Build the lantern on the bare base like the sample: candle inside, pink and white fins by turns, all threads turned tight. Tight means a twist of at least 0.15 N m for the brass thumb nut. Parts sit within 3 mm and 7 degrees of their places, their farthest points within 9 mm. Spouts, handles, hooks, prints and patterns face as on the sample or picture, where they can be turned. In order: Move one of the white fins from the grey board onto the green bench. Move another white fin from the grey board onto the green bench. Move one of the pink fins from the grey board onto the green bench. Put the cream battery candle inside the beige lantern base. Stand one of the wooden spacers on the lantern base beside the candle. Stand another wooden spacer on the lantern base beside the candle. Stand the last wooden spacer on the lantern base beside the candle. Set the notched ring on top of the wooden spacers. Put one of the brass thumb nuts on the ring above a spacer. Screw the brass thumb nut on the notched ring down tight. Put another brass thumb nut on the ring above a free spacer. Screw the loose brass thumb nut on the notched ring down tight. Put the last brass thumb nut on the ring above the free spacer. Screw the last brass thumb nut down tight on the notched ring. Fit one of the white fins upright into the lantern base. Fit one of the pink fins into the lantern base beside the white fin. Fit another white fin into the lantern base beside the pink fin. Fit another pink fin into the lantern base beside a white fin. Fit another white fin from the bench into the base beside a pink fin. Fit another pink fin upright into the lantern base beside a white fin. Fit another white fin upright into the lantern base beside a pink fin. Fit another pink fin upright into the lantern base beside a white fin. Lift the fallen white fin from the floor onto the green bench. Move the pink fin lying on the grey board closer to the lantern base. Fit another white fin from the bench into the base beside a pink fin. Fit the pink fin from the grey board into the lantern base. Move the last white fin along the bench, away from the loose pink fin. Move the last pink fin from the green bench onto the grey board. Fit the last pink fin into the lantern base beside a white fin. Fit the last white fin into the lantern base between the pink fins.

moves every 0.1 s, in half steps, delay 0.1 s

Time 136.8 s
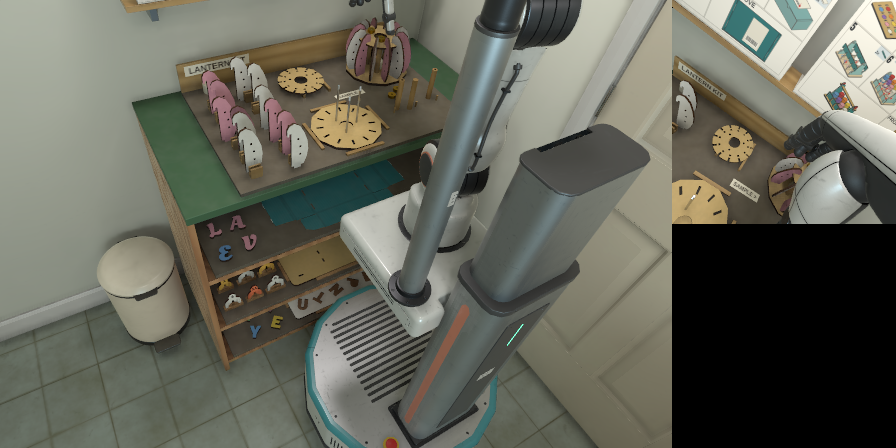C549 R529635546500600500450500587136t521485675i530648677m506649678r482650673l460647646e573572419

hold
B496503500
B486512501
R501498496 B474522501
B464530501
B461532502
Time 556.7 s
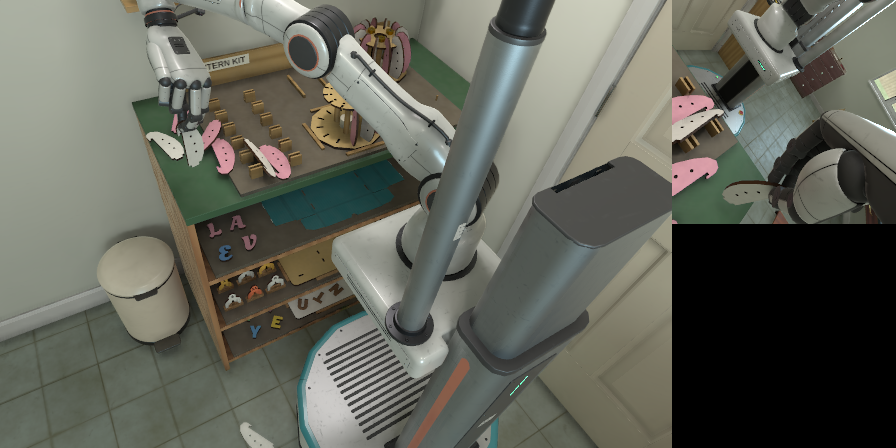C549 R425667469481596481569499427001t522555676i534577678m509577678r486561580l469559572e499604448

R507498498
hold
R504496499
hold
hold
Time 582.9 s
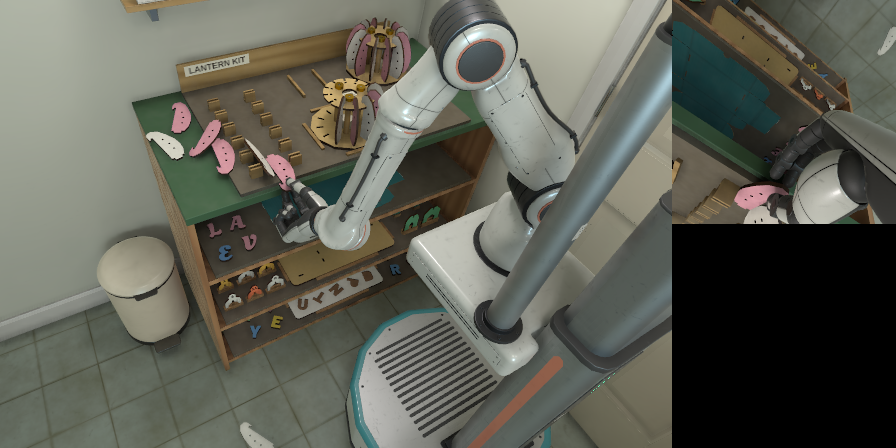C549 R484708459448499585497600498017t521547676i534585678m509586678r486557593l470556585e550578406

Rt500505500i500494500m500495500
Rt500506500i500494500m500495500
Rt500506500i500494500m500495500
Rt500505500i500494500m500495500
Rt500501499i500498499m500498499
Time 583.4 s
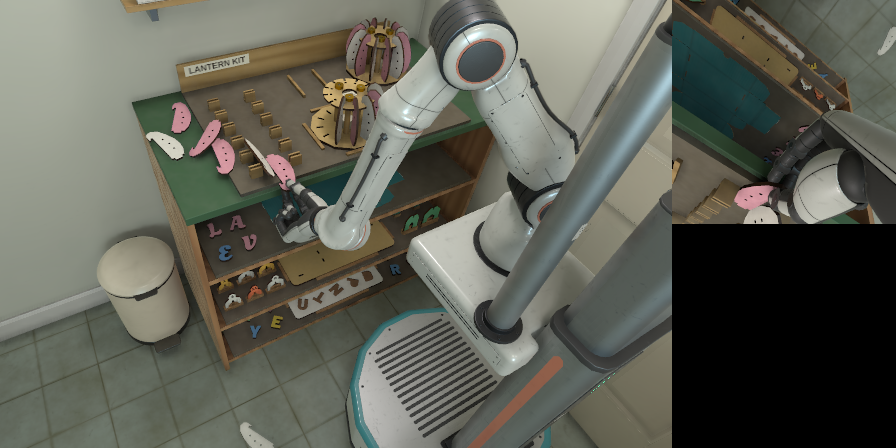C549 R484708459448499585497600498003t521553678i534577679m509579679r486557593l470556585e550578406

Rt501511496i498495497m500496497r500500499l500500499
Rt502520492i497491496m499492495r500500496l500500496
R502496501t503527490i497487495m499489495l501500496
R502492501m499489495r500500496l501501496
R502486501r500500496l501501496
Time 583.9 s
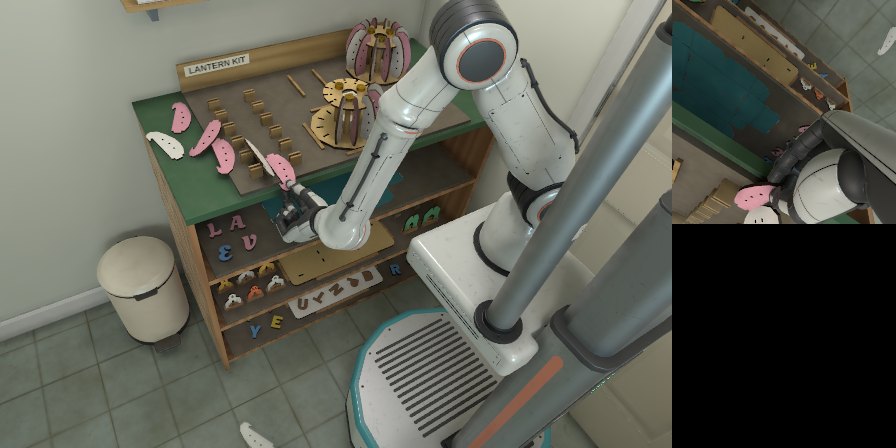C549 R484708459448500585497600498000t521555676i534576678m509578678r486557589l470556581e551578406

R502478501r500500496
R502468501r500501496l501501497
R502462501r500501496l500501497
R502458501
R502460501r499501496l500501497
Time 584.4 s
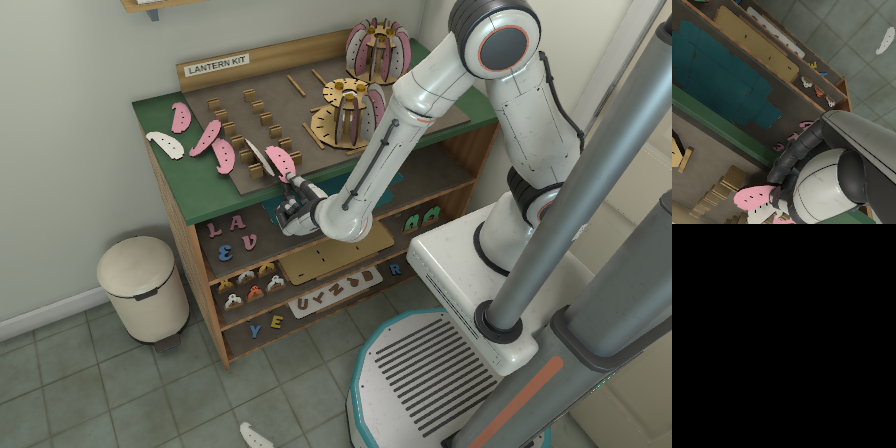C549 R484700459447500585497600498000t521555676i534576678m509578678r487558583l470558576e558573406

R502474501
Rr499502498l500501497
hold
hold
R502490509494510507500t504529488i496485494m499487493r500502499
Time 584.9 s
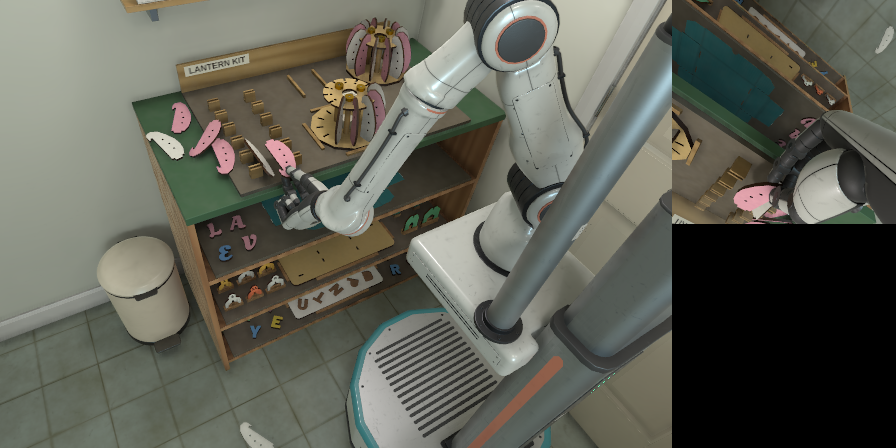C549 R484697459448500585497600498000t521555676i534576678m509578678r486559580l469559572e561571406

R501480519486522515500t505534485i495482493m499484492
R502468532475534524500t505535484i495482492
R502462538469544531500
R501458542467550537500m498484492
R501458542467550539500
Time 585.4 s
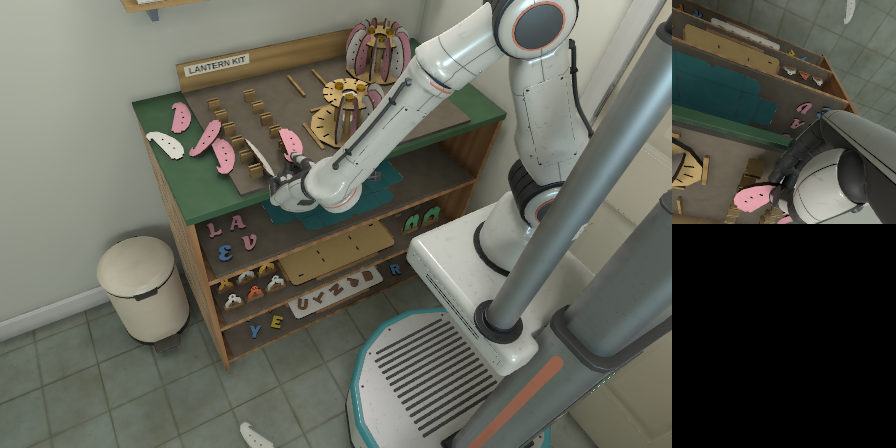C549 R486689468477512597470594481000t521556676i533576678m510577677r486561580l469559572e569567410

R501460542467548539500
R501460542467548539500
R504462540469548537500
R504462540469548537500
R503462542471550540500
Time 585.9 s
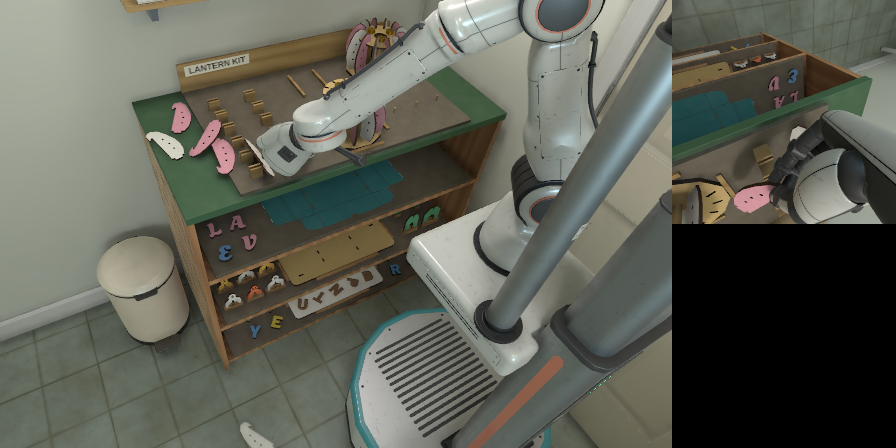C549 R488681479513541591430569479000t521556676i533576678m509577677r486561580l469559572e578563415

R505462543471550540500
R508464541471548540500
R509466542473548540500
R513466543473550540500
R513466543471550540500
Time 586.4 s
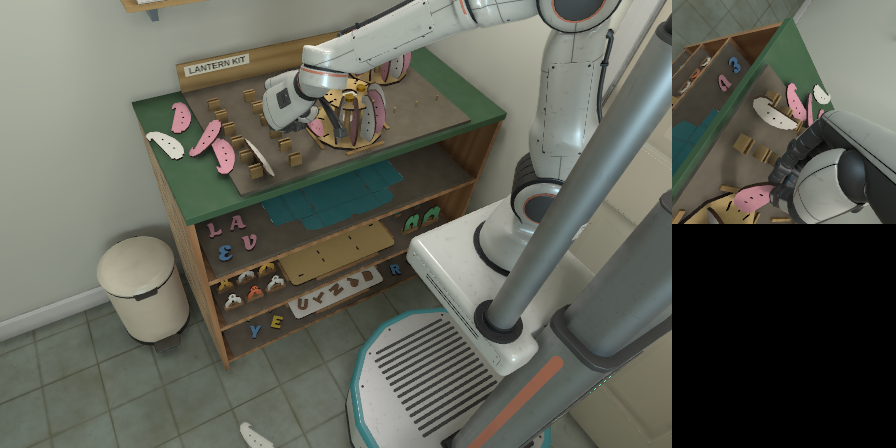C549 R490673489529571564406534504000t521556676i533576678m509577677r486561580l469559572e586561418

R515468543471550538500
R519472544474550536500
R522474543474550536500
R525476544474552536500
R527478547474552536500
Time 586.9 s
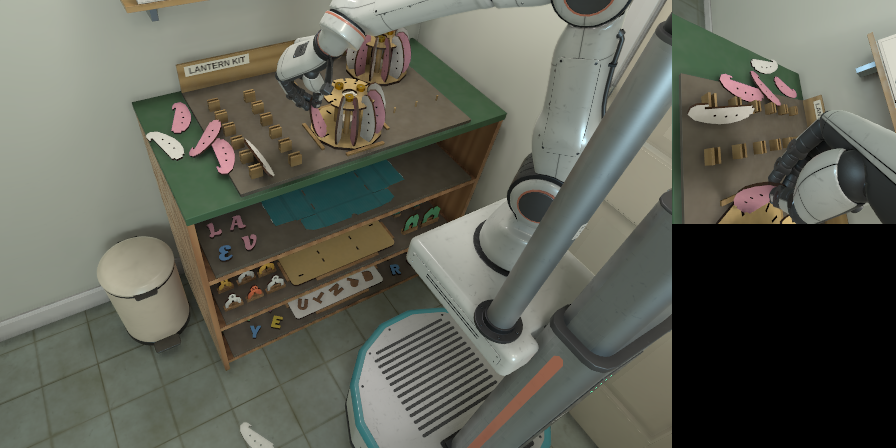C549 R495668499522594527411508544000t521556676i533576678m509577677r486561580l469559572e592560419

R529480547474552536500
R534484551476550535500
R538488550479544532500
R535496538487528519500
R526500526496510507500
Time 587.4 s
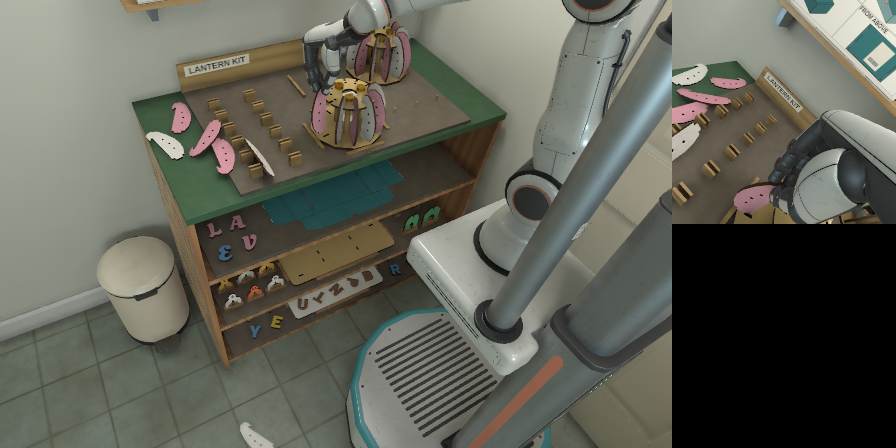C549 R502665510499600501435498576000t521556676i533576678m509577677r486561580l469559572e596560420

R514502510
R506500502502500499500
hold
hold
R502498499500500500500
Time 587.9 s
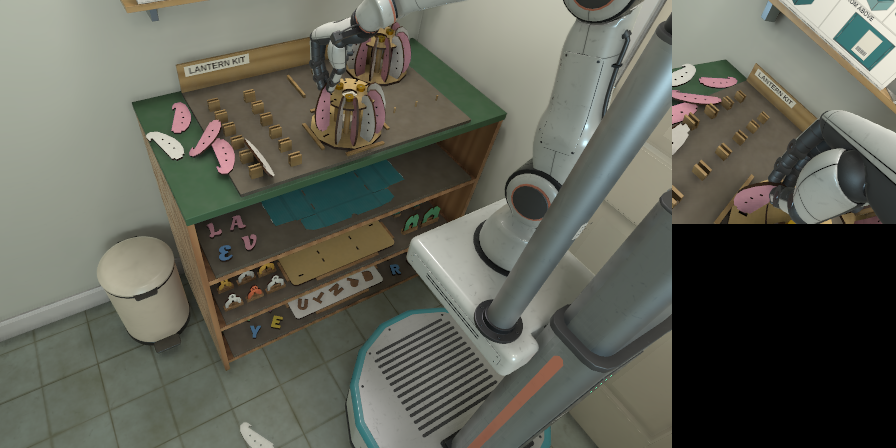C549 R503665511498600502435498576000t521556676i533576678m509577677r486561580l469559572e596560421

hold
R504500501499500502500t504534485
R505502505499498504500
R507504506499496504500
R507506506
R505506503
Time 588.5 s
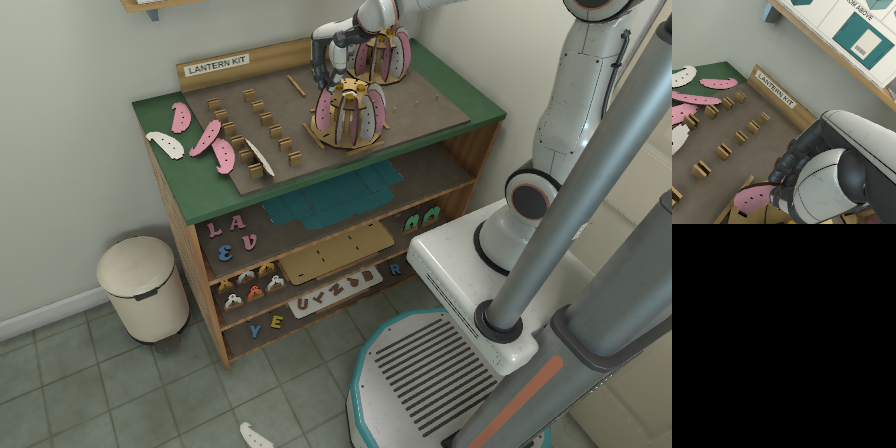C549 R504666512496600501434497575000t521556676i533576678m509577677r486561580l469559572e596560421

R505506503
R508508502
R508508502
R508512502
R507514504500502500500
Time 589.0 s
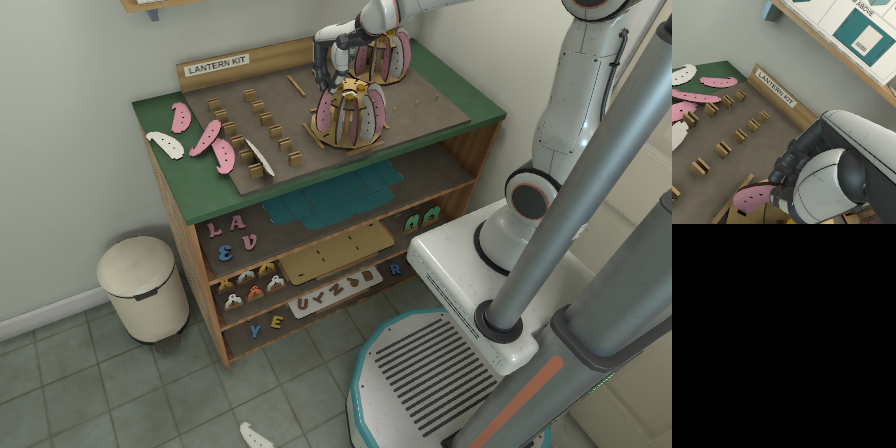C549 R504668513496600501434497575000t521556676i533576678m509577677r486561580l469559572e595560422

R509514505
R509512505
R508512502
R506512502
R504514499
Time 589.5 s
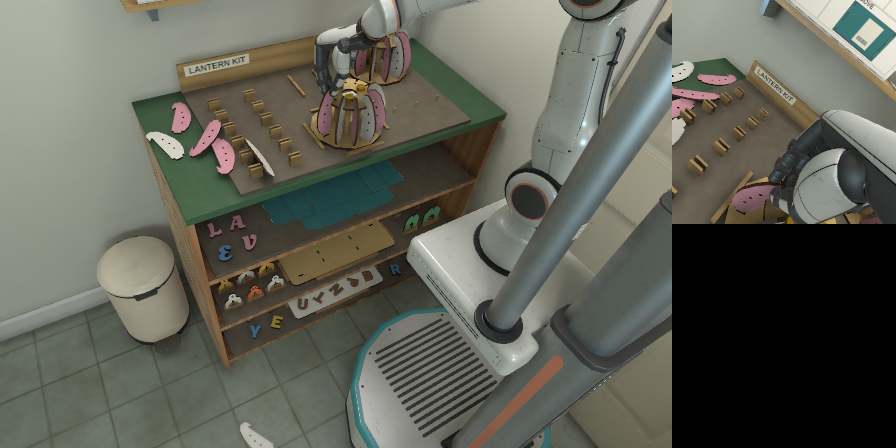C549 R505670514496600501435496576000t521556676i533576678m509578677r486561580l469559572e595560423

R504514499
R502514499
R502514499
R502514499
R503520497
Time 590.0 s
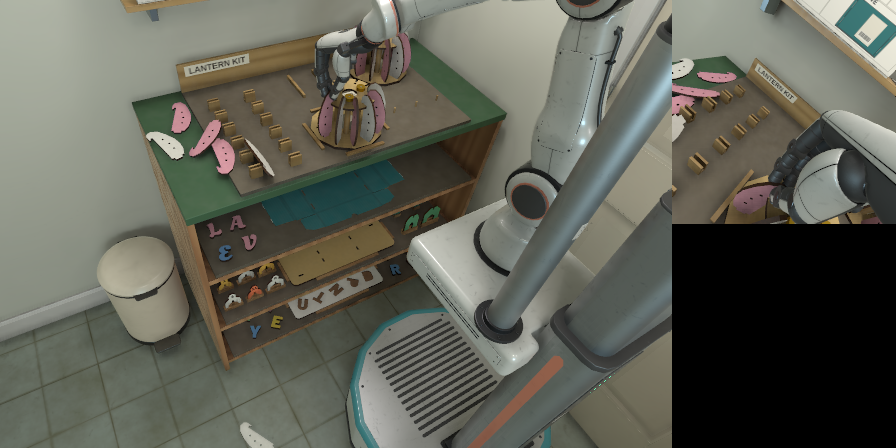C549 R505672514496600501435496576000t521556676i533576678m509577677r486561580l469559572e594560424

R502500501500500500500
R502498499t505535484
hold
hold
hold
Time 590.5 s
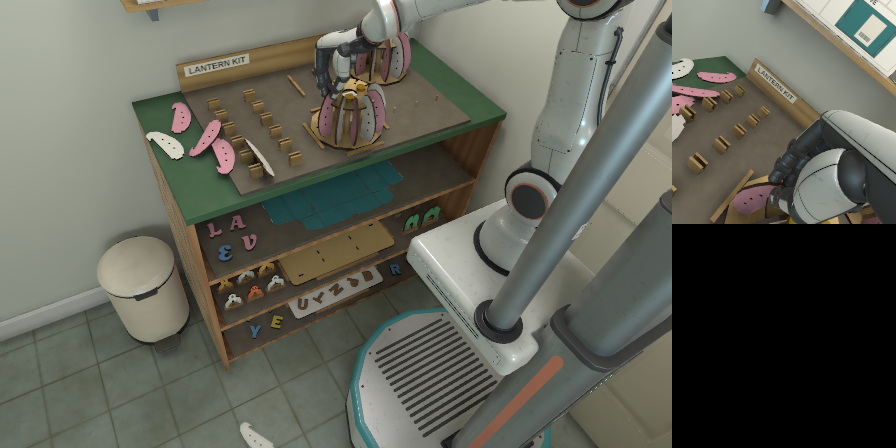C549 R505672514496600502435496576000t521556676i533576678m509577677r486561580l469559572e594561423

hold
R502500499
R503500497502498501500
R505498495504498501500
R505498497504498501500
hold
R502502499
R502506499
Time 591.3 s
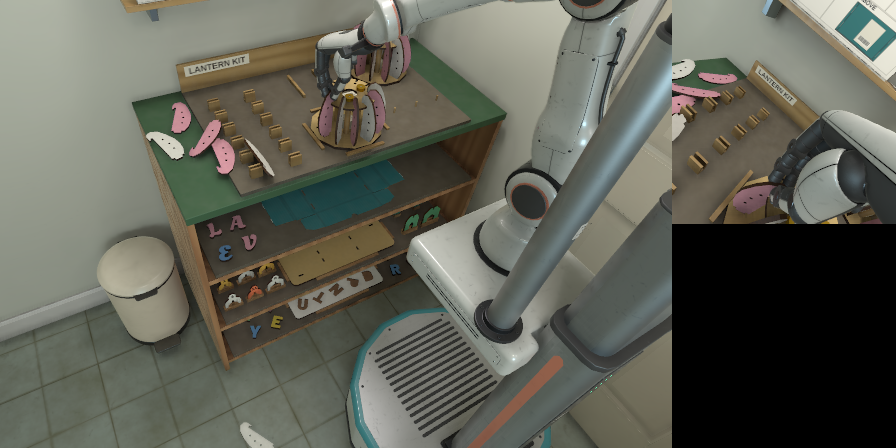C549 R506672514495600504434494575000t521556676i533576678m509578678r486561580l469559572e595560423

R502510499
R502514499
R502514499
R502514499
hold
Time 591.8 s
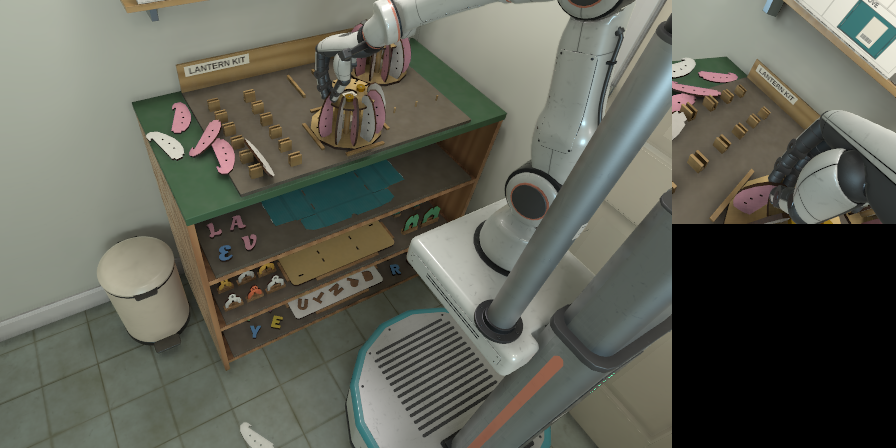C549 R506674514495600504434494575000t521556676i533576678m509577677r486561580l469559572e594560424

hold
hold
R502512499
R502518499
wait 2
R502510499
R502504499t504527489i498486494m499488494
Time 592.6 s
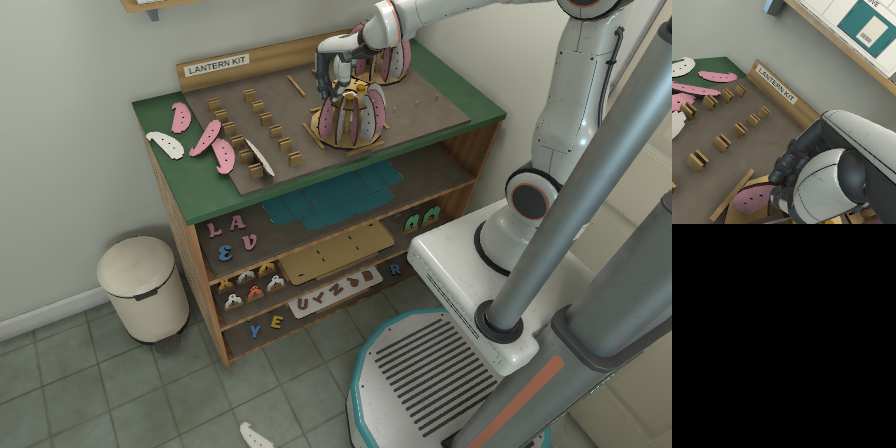C549 R506675514495600504434493575000t521556676i533576678m509577677r486561580l469559572e594560424

Rt501509497i499495498m500496498
Rt500499500i500501500m500501500
Rt500499500i499501500m500501500
Rt500498500i499502500m500501500
Rt500498500i499502500m500502500
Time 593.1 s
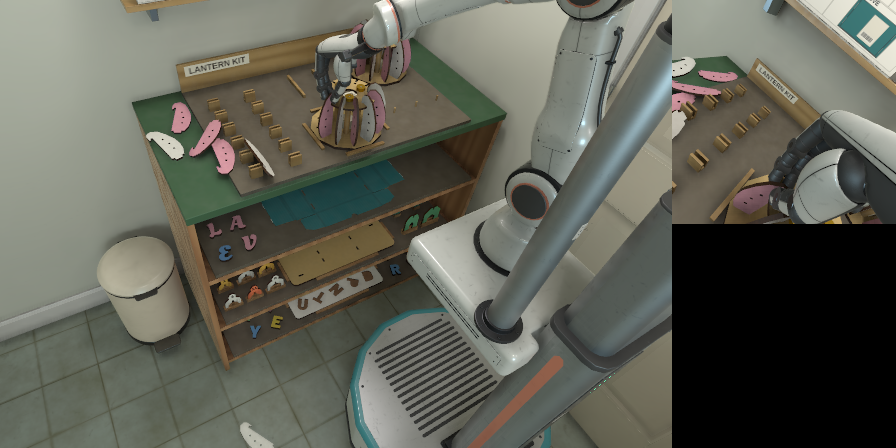C549 R506675514495600504434494575004t521554676i533579678m509580678r486561580l469559572e594561424

Rt500498500i500502500
Rm500502500
R502496499t500498500m500500499
R502488499
R501478498t500499500i500501500r500499501l500499501
R500466500
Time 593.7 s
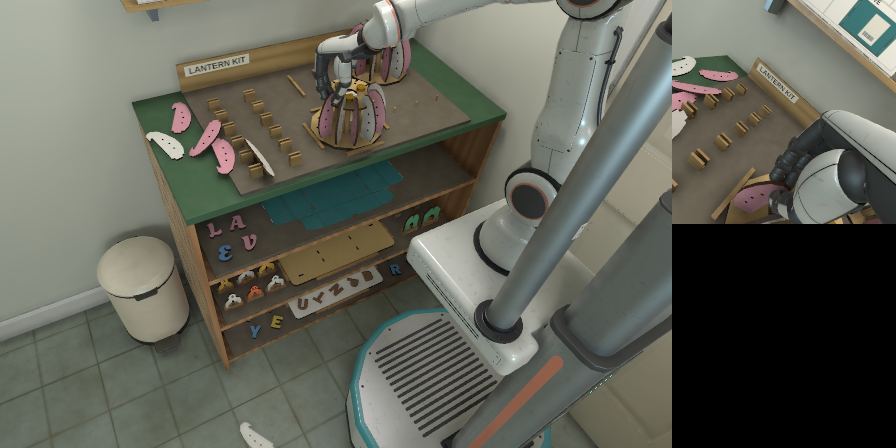C549 R506674514495600504434494575008t520551676i533581678m509581677r486561580l469559572e595560423

R498460499500502500500t501499501i501500500m500502501r501497514l501497513
R487468494498510501500t501503499i501498499m500500501r500497512l501497511
R472484488496520501500t501501501i501500500m500500501r500498511l501498510
R458498487496524501500t500501500r499500503
R445514487497524503500
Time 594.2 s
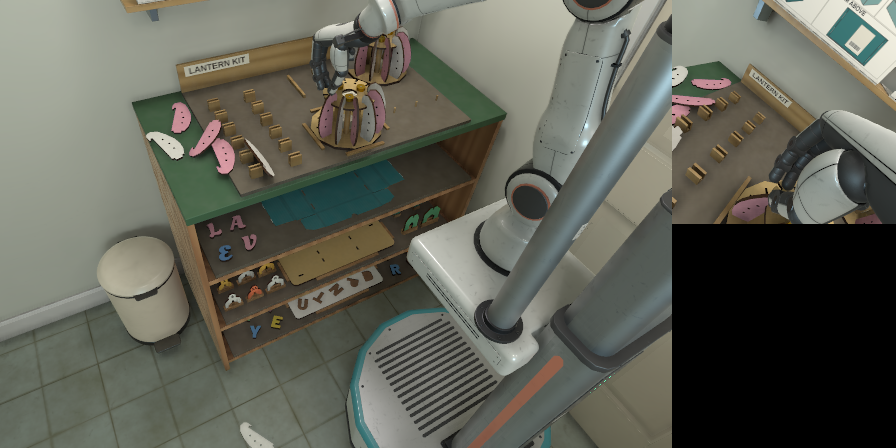C549 R501667512495600502442495581007t521552676i534580678m509581678r486557593l470555584e594560422

R439524488497526503500
R429536485495528503500
R419542485495530505500
R415550485497532505500
R415550485497530505500
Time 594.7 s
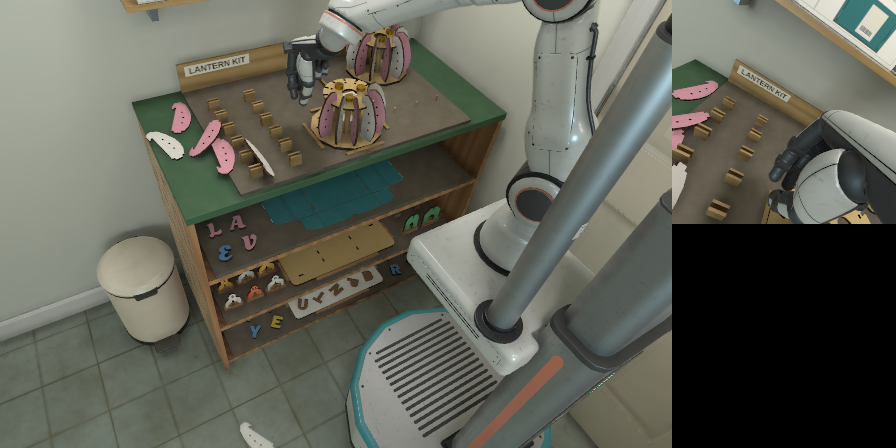C549 R482676509492600499465498594008t521552677i534581678m509581678r486557593l470555585e577566429

R415552485497530505500
R419550487498530508500
R425546486498526508500
R437538489498522506500
R456528492499516504500
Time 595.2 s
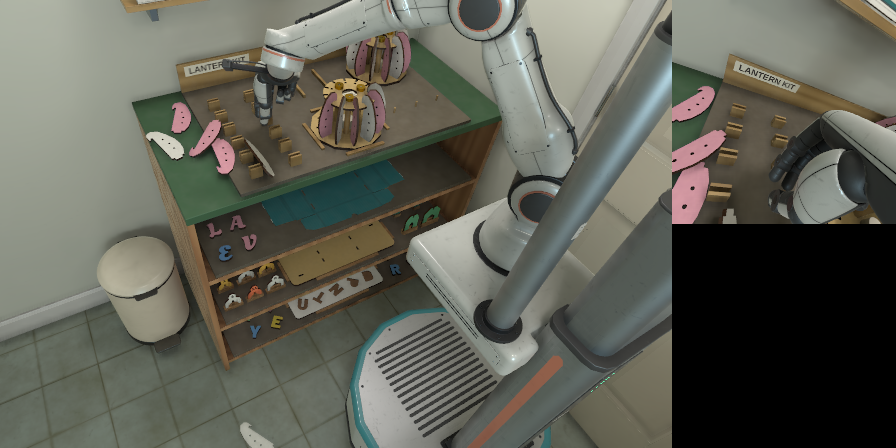C549 R459690505487599498491500600008t521552677i534581678m509581678r486557593l470555585e556578434

R473516493501510502500
R488506497501506502500
hold
hold
hold
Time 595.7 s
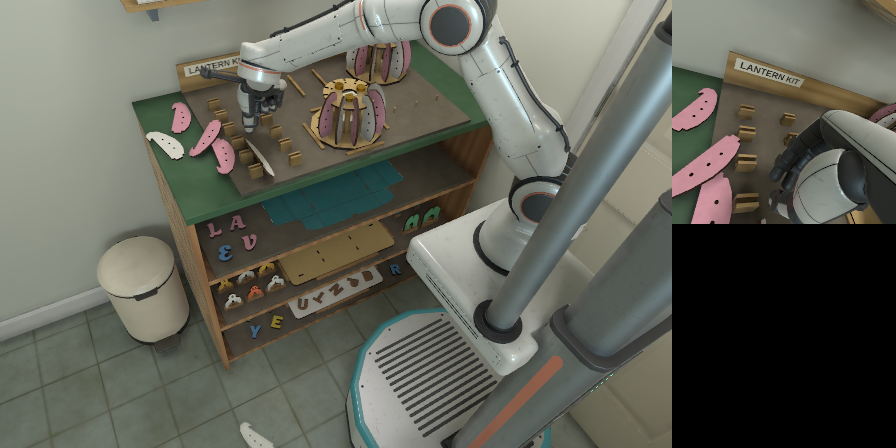C549 R454694504486599500498500600008t521552677i534581678m509581678r486557593l470555585e552582434

R502496499
hold
R502496499
R503496497
hold
R502496499
hold
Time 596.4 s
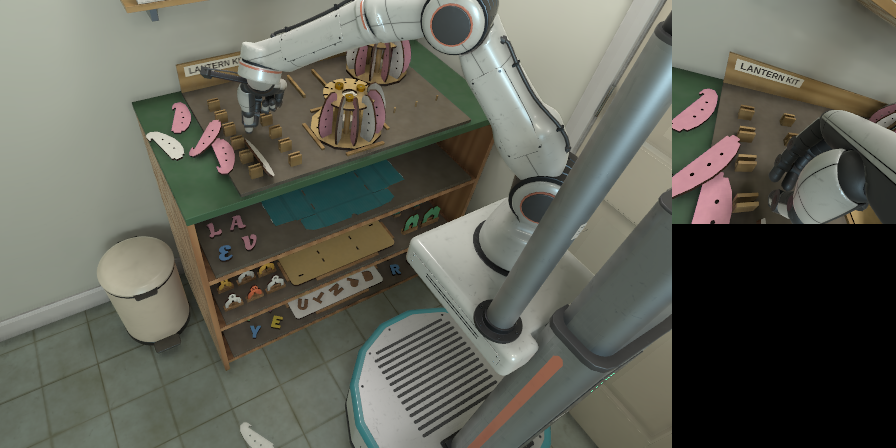C549 R454693504486599500498500600008t521552677i534581678m509581678r486557593l470555585e552581434

hold
R502506501
R502514501
R501524502
R501530502500498500500
R503528503
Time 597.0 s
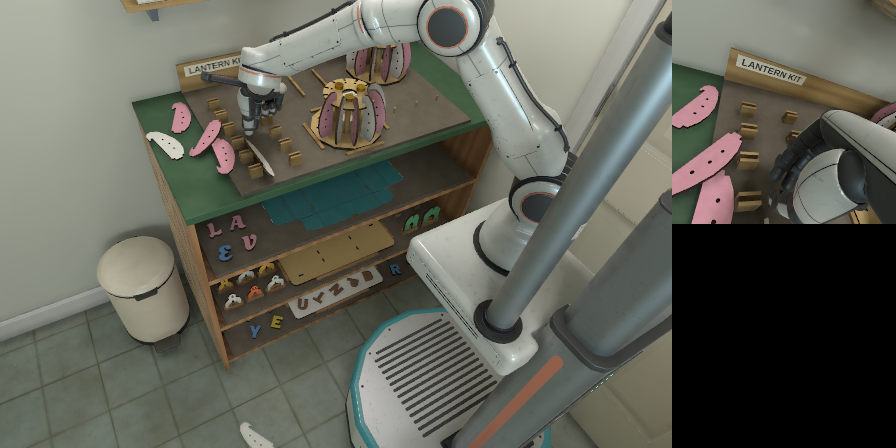C549 R453698504486599499498500600008t521552677i534581678m509581678r486557593l470555585e550583435

R504518501
R502506501
R502502499
hold
hold
hold
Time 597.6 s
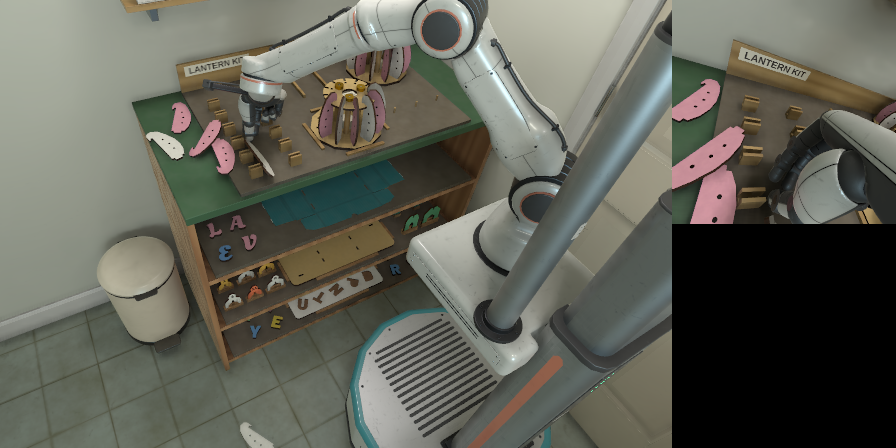C549 R453701504486599499497500600008t521552677i534581678m509581678r486557593l470555585e550584436

R505500497
R506502493
R506502491
R509500490
R509500490
R507498489
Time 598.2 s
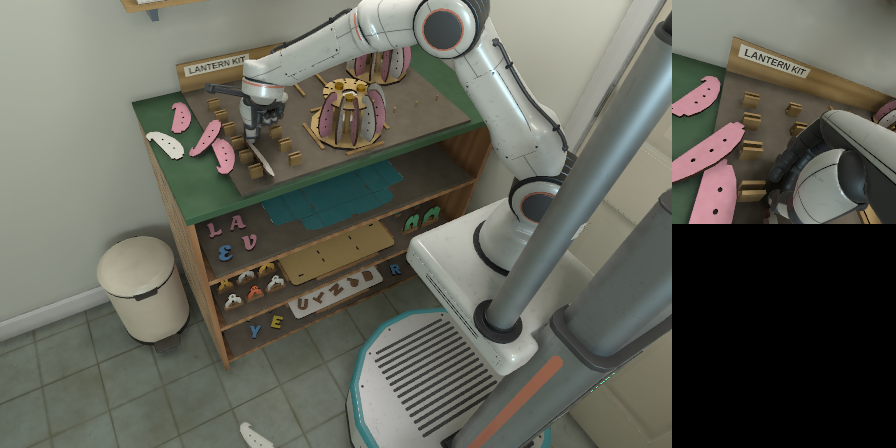C549 R455702503486599499497500600008t521552676i534581678m509581678r486557593l470555585e550584435

R507498489
R507498489
R507498489
R509498490
R509498490
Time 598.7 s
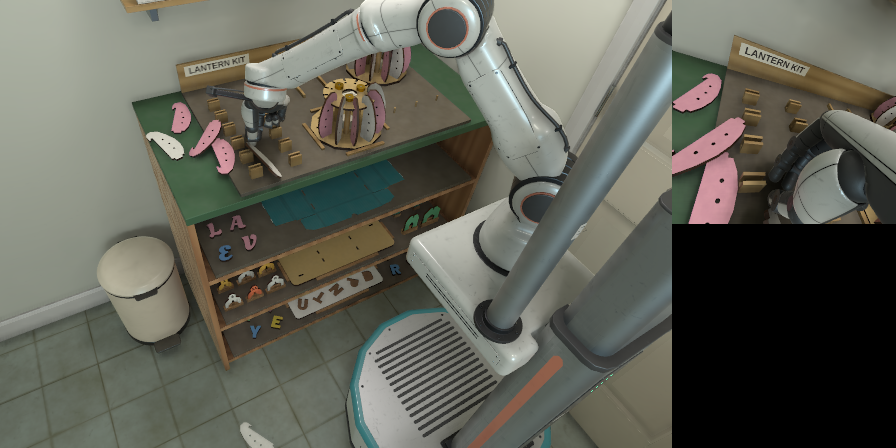C549 R456702500486599499497500600008t521552676i534581678m509581678r486557593l470555585e551582434

R509498490
R507498489
R507498489
R509498490
R509498490t501499500
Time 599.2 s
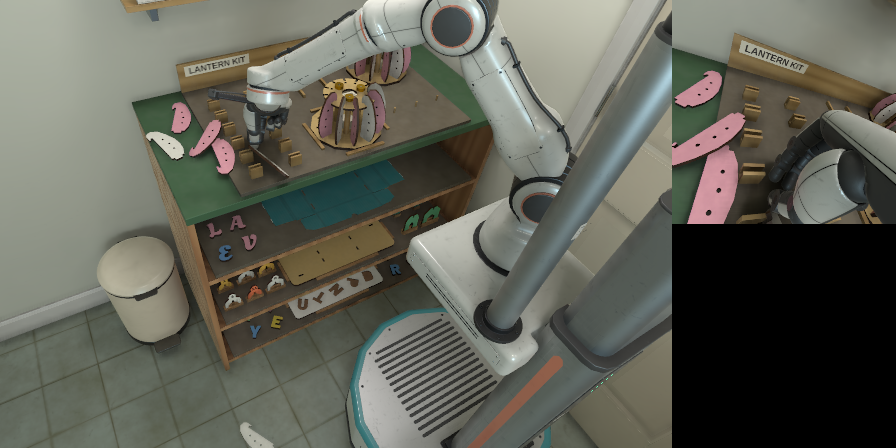C549 R458702497486599499497500600008t521552676i534581678m509581678r486557593l470555585e552581432

R507498489
R507498488
R509498488
R509498490
R507496489
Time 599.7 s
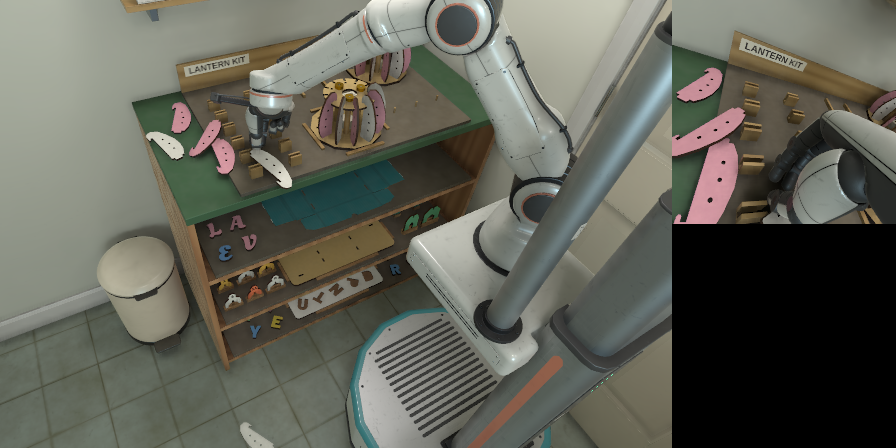C549 R459702495486599499497500600009t522551676i534581678m509581678r486557593l470555585e553580431

R507496489
R509498490
R509500490t500501500
R507498489
R506496491
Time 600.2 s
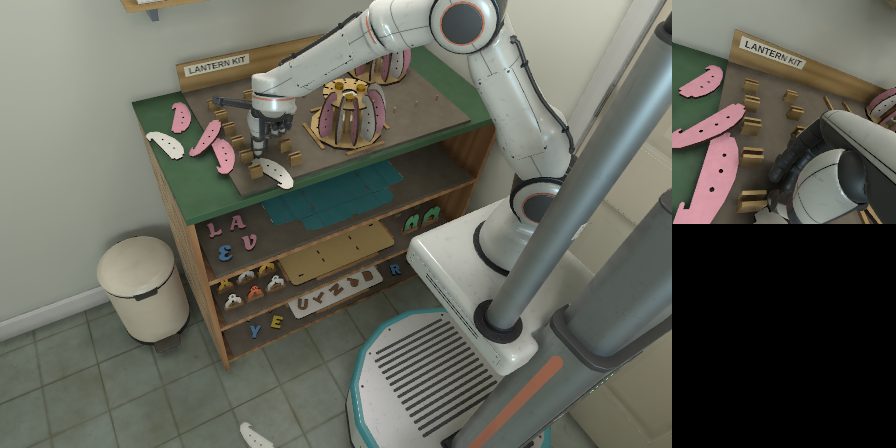C549 R461702492486599499497500600008t522552676i534581678m509581678r486557593l470555585e554578430

hold
hold
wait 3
R504500499
hold
hold
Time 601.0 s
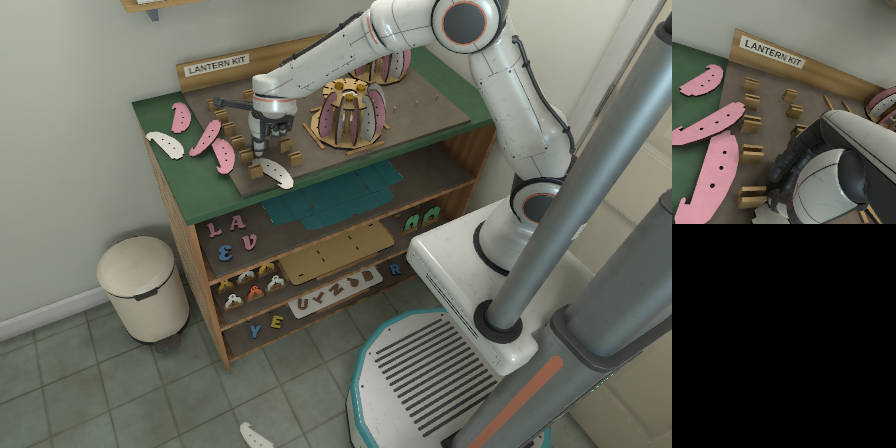C549 R461702491486599499497500600008t522552676i534581678m509581678r486557593l470555585e555578429

hold
R499494502
R498488508
R497474510
R497460510
R498450506
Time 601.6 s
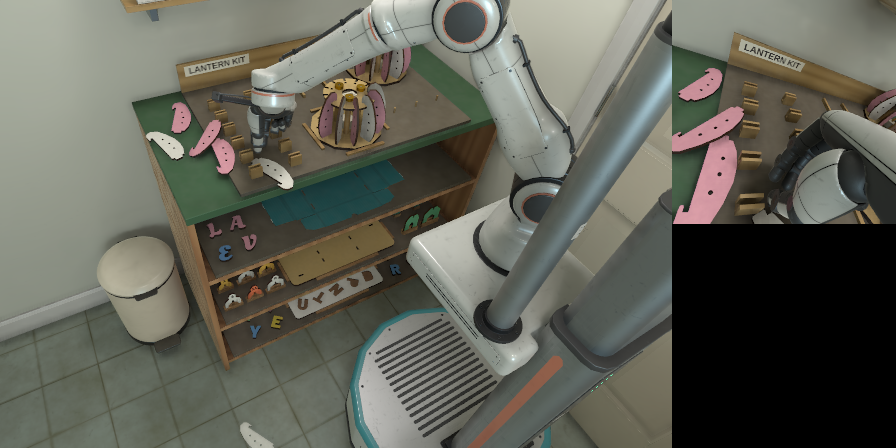C549 R460697493486599499497500600008t522552676i534581678m509581678r486557593l470555585e556577430

R504450501500504500500
R513462491501528498500
R524476481502554494500
R534490474503568490500
R541496472501572490500
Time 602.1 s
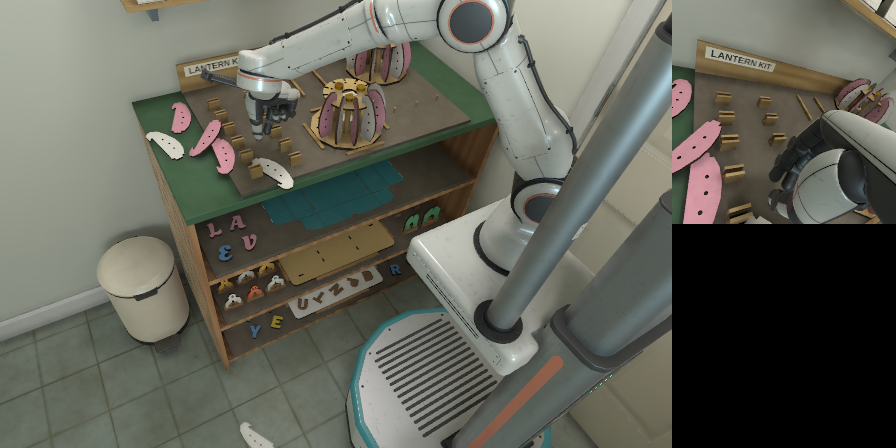C549 R465689491490599505531499595008t522552676i534581678m509581678r486557593l470555585e554578427

R546502469501570490500
R551508466498570491500
R553512464496570491500
R554514467494570490500
R557516466494570490500
